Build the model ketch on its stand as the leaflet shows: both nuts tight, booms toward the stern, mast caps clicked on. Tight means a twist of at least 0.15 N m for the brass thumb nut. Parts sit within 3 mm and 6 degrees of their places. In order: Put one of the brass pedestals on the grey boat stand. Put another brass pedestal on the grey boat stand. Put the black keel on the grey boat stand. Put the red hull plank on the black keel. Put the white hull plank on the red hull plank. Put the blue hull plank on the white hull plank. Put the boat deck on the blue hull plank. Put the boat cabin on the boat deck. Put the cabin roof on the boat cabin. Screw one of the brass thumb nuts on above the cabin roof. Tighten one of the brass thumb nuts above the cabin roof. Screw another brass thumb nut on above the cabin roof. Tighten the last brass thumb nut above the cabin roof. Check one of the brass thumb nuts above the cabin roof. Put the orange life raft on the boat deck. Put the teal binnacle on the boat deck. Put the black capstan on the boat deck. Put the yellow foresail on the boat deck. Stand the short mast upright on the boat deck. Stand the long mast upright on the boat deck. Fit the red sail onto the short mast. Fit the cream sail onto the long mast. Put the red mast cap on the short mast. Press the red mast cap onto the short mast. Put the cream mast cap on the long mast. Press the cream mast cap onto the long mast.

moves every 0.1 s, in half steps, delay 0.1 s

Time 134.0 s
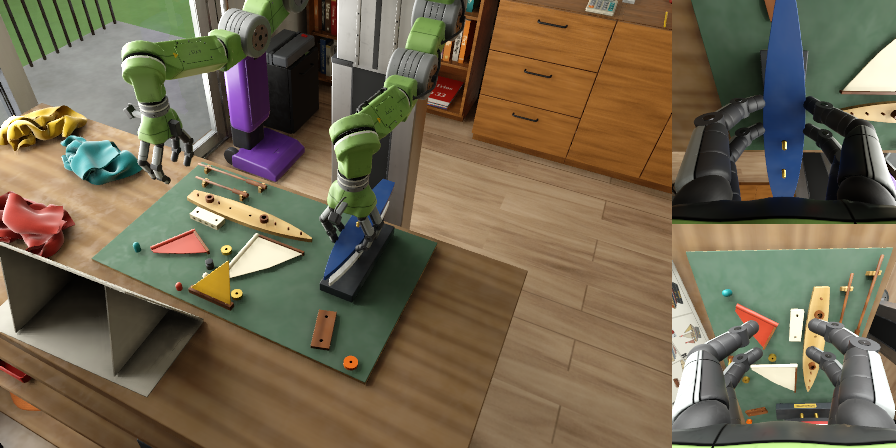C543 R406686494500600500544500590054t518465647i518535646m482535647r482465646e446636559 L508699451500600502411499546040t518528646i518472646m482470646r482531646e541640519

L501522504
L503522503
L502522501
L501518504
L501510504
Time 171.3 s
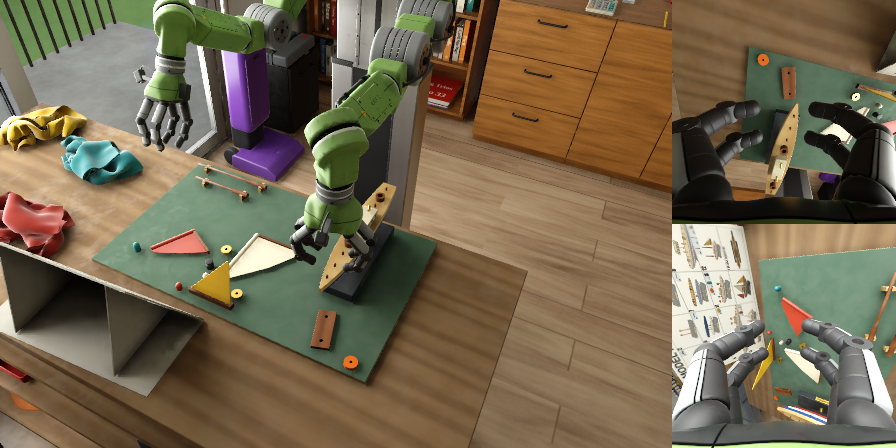C543 R406669494481591463541542581040t519472646i518528646m482528646r482472646e457640578 L496675410499600499402500522047t518532631i518468631m482468631r482531630e526609481

Re497498497 L489514497502492500500e488500482
L498504500
hold
hold
hold
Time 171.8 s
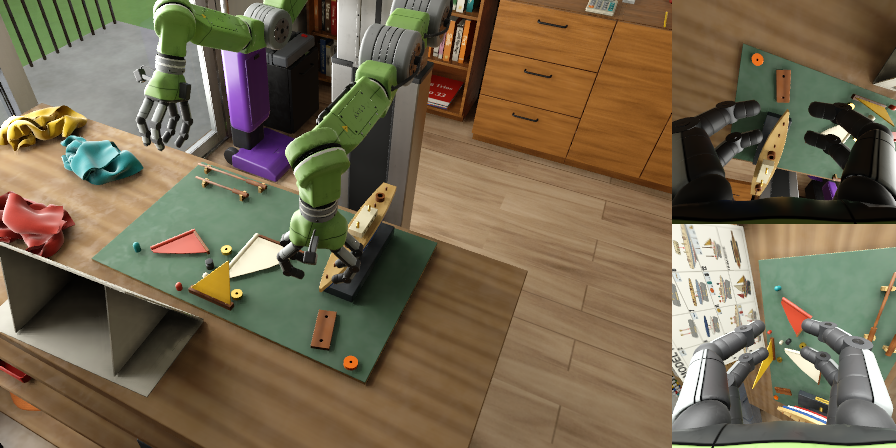C543 R406668494481591463541542581040t519472646i518528646m482528646r482472646e457640578 L493678409500600501401500517047t518532631i518468631m482468631r482531630e524609479

hold
hold
L503498503
L505498503
hold
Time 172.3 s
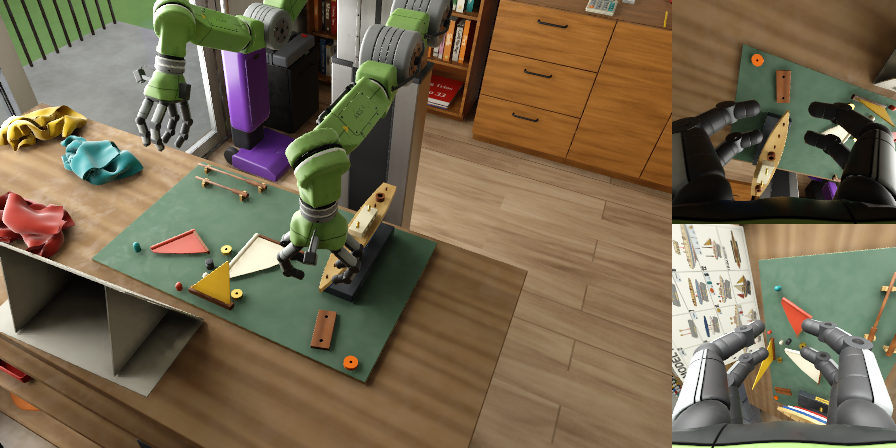C543 R406668494481591463541542581040t519472646i518528646m482528646r482472646e457640578 L494678408500600500401500517047t518532631i518468631m482468631r482531630e525610479

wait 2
R500500502 L501500504
R500508502 L501508504
R500520502e500520498 L501520504e500520498
R500532502e498536499 L501530504e500536498
R500544502e498548499 L501542504e500546498
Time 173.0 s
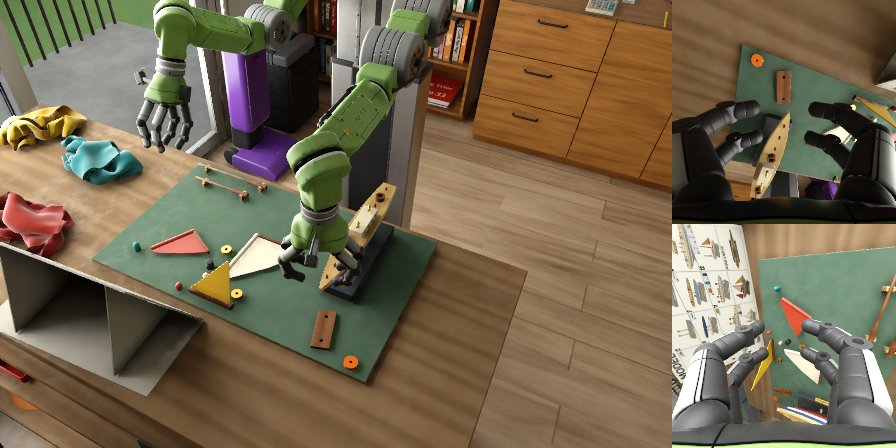C543 R406672494481591463541542581040t519472646i518528646m482528646r482472646e457644578 L494682409500600500401500517047t518532631i518468631m482468631r482531630e525614479

R500550502e500550498 L500548502e500546498
R502556501e500550500 L503556503e500546498
R502548501e500546500 L503548503e500544498
R500544502e500544498 L500542502e500542498
R500542502e498546499 L501542504e500542498
